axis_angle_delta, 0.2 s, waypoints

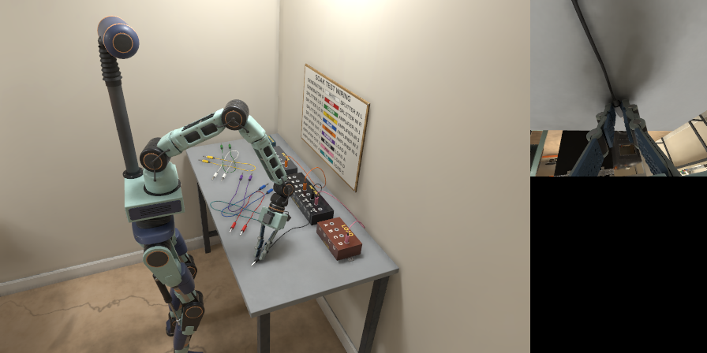R 358 -292 24, -46 -35 -81, 60 -80 0, 14. Base. Camera 41 -1360 1098, 25 80 -54, 95 -30 0

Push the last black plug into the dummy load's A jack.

position: 0.1 -0.1 -0.3; rotation: 0.07 -0.87 -0.49 0.9; gripper: 0.0
base: 0.0 0.0 0.0
